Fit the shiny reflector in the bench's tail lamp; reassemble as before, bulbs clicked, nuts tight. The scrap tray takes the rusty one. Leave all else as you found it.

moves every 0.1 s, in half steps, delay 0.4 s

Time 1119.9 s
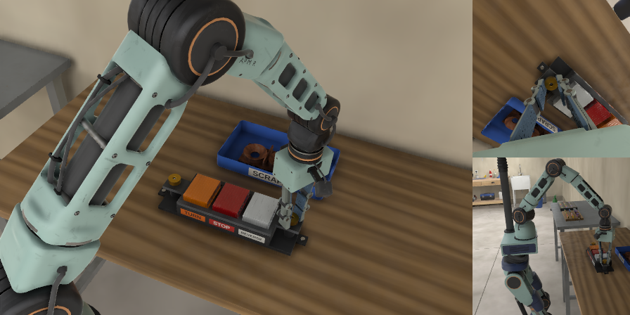C543 R536681402501600501412501453026e489554355

R499502498499620504500
R499502498499622504500
R499500498499620502500
R497500497498618501500
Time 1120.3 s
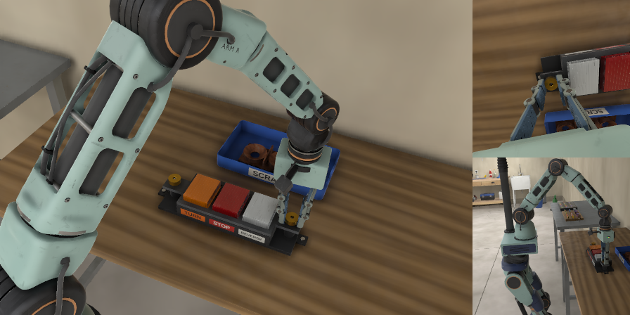C543 R536681402501600501413501549026e482554363

R497500497499620502500
R497500497500618500500
R497500497498620499500
R497500497498622501500
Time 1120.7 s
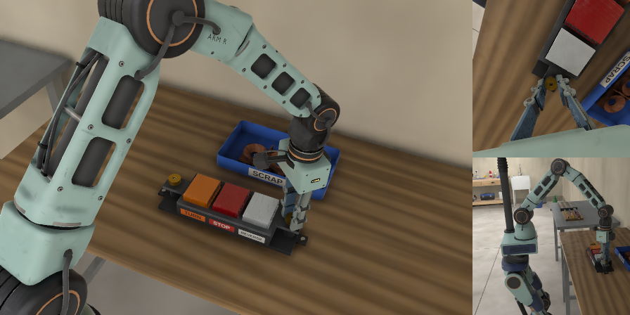C543 R536681402500600501485500599026e477556370

R499500498498620499500
R499500498498618499500
R499500498498620499500
R499500498498622499500
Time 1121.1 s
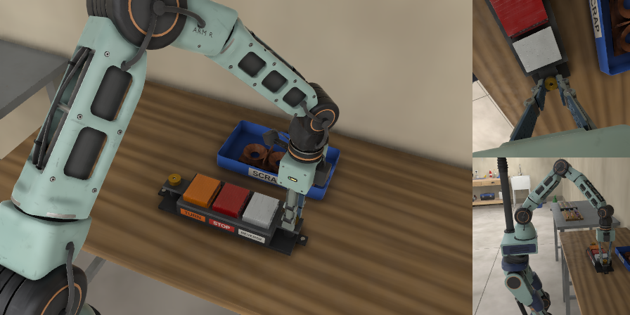C543 R536681402500600501567499574026e472558376

R498500499500620500500
R499500498500618500500e472530538
R499500498498616499500
R499500498498604499500
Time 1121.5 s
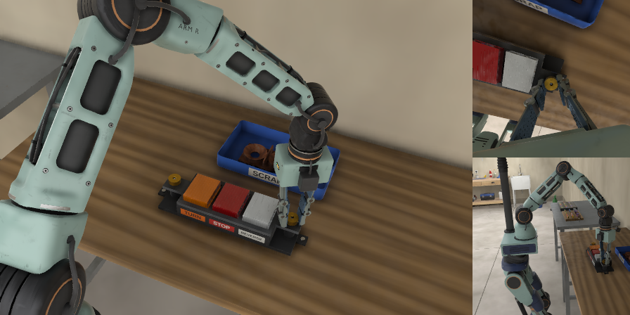C543 R536681403500600501600500505026e468561381

R499500498498584499500
R499500498498548499500
hold
hold
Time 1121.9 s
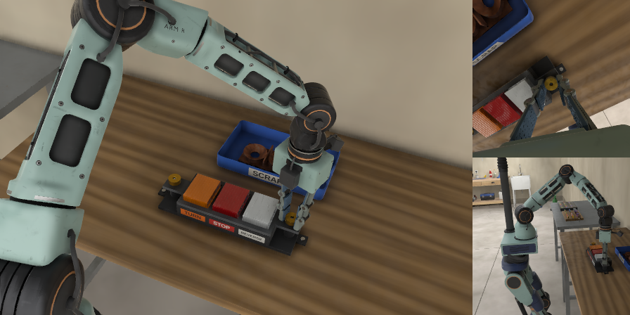C543 R536681403500600501569500427026e462567389

hold
R499500498500498500512
hold
hold
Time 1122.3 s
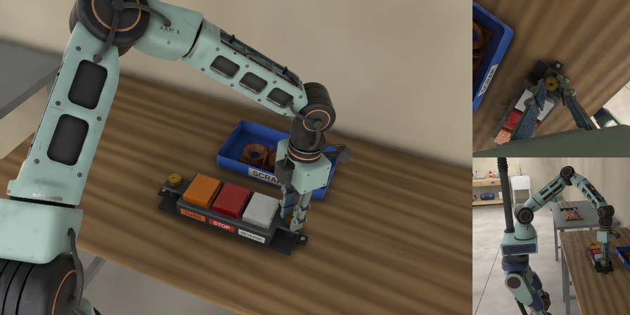C543 R536681403500600501544501410026e460570391

hold
R502500501498474499500
R500500500498426501500
R500500500499392502500
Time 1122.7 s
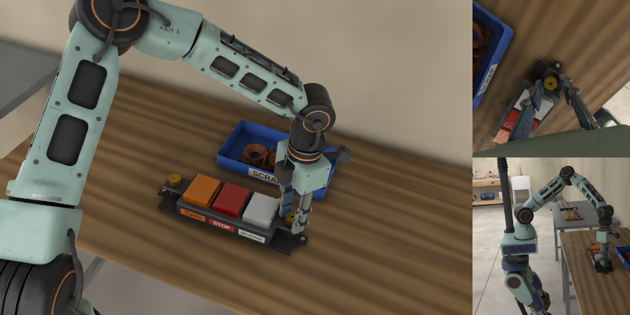C543 R536681402500600501544501410038e460570391

R502500501502382501500
R500500500502380501500
R498500499500382500500
R500500500500378500500
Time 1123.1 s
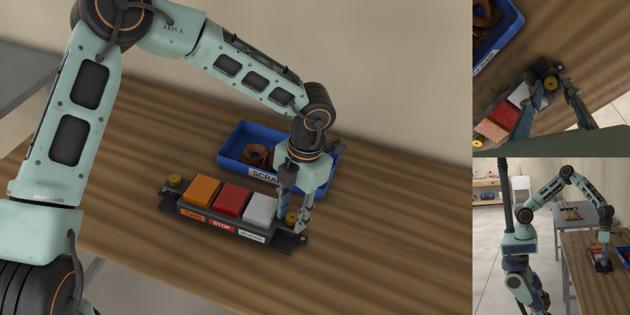C543 R536681403500600500580500440038e463567388

R500500500500382500500
R500500500499382502500
R500500500499382502500
R502498501502380501500
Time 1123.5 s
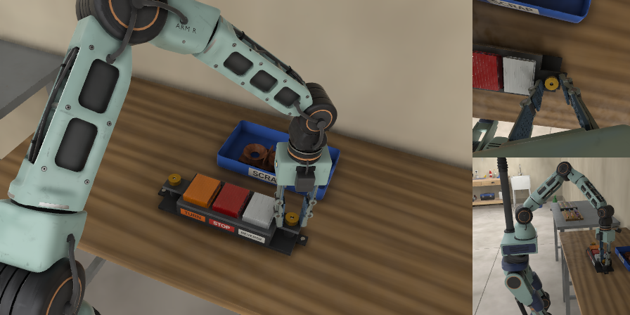C543 R536681402500600500597500526038e468561381

R500500500502382501500
R498500499500380500500e520490473
R500500500500380500500
R500500500500380500500
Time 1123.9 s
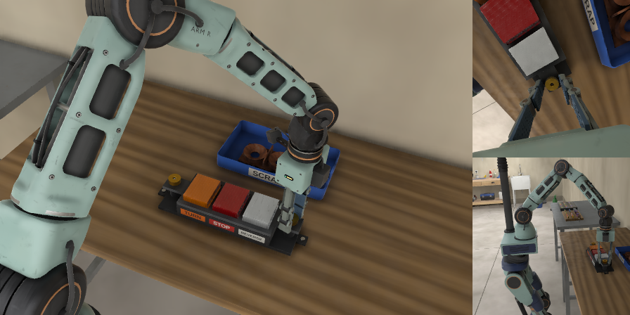C543 R536681402500600500541500591038e474557374

R500500500500380500500
R500500500500382500500
R500500500501382502500
R500500500501382502500
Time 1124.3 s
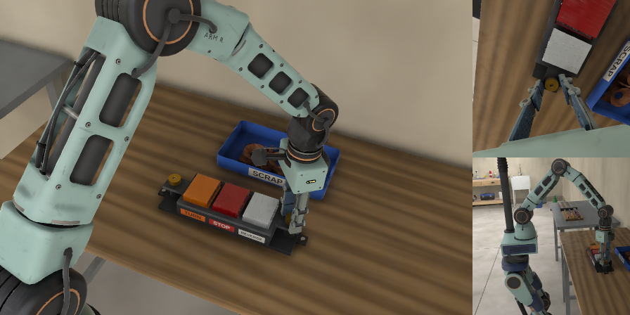C543 R536681402501600500464500593038e477556369

R500500500500380500500
R500500500501380498500
R500500500502380501500
R500500500502380501500e522502475
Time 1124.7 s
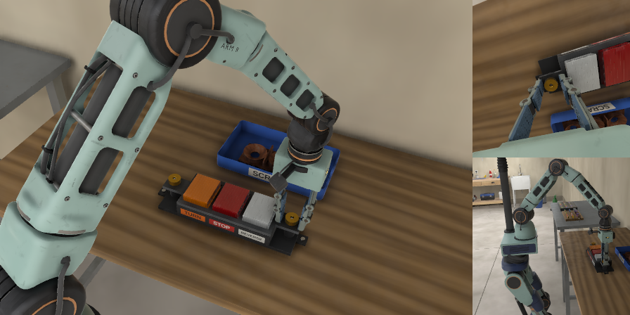C543 R536681402500600500402500520038e485554361

R500500500500384500500
R498500499501382498500
R500500500502382499500
R500500500502382501500
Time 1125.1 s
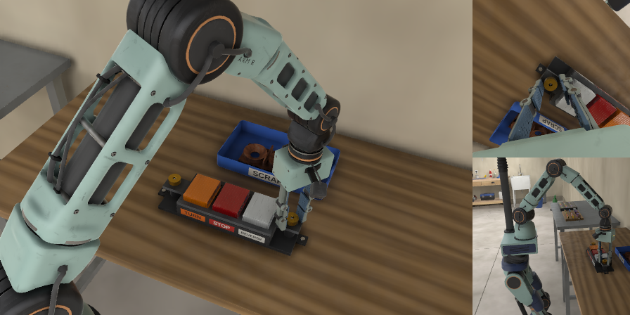C543 R536681402500600500423500436038e490554355

R500500500500382500500
R502500501501392498500
R500500500502406499500
R500500500502434501500
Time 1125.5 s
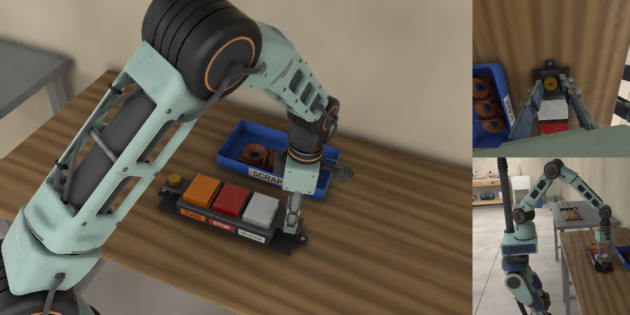C543 R536681402500600500502500400038e495555349

R501500498500470500500
hold
hold
hold
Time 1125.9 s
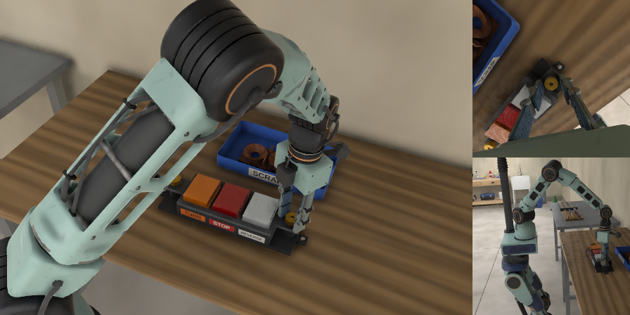C543 R536681401500600500564500423038e499557344

R500500500500500500462
hold
hold
hold
hold
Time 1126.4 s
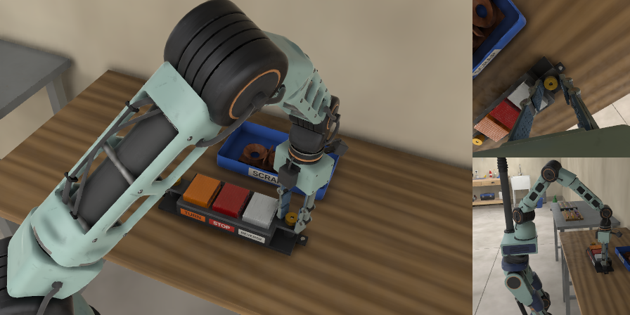C543 R536681401500600500566500425038e499557344

hold
R500500500500528500500
R500502500499574502500
R500502500499608502500
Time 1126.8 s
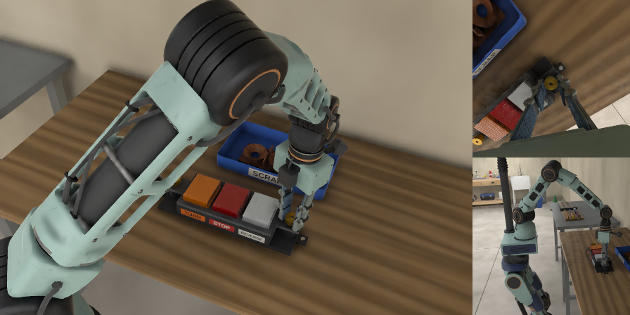C543 R536681401500600500566500425027e499557344

R500502500499620502500
R501502498498620501500
R501502498498620501500
R501502498498618501500
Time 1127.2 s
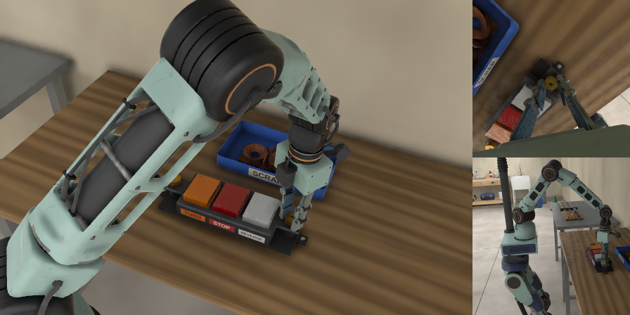C543 R536681402500600500536500407026e496556347

R501502498498620501500
R501502496498622501500
R499502496498620501500
R499502496498618501500
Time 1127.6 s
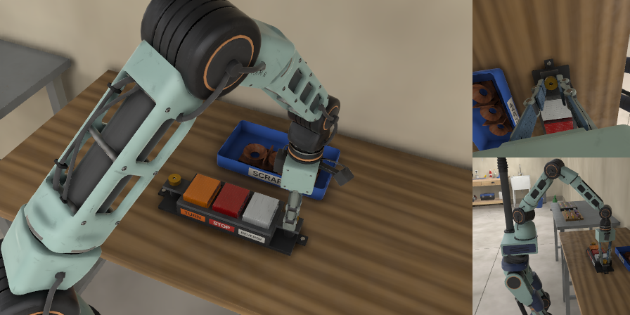C543 R536681402500600501460501408026e492555352

R499502496498620501500
R499502496498618501500
R497502495497620503500
R497502495497620503500
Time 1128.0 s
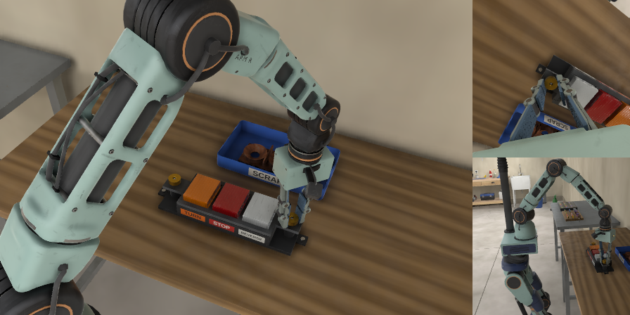C543 R536681402500600501403501474026e487554358

R497502495498620501500
R497500497499620502500
R497500497499618502500
R497500497499620502500e470512537
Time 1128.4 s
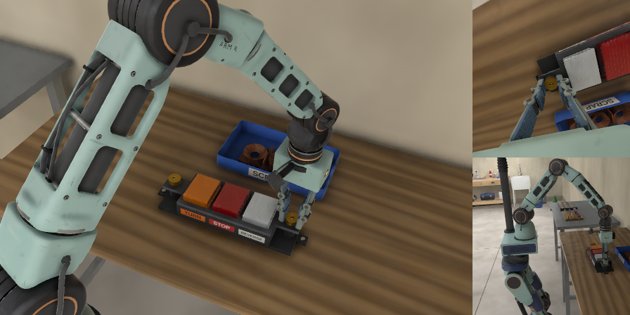C543 R537681403501600501426500568026e481555366

R497500497499620502500
R496500499498620499500
R496500499498620499500
R496500499498620499500
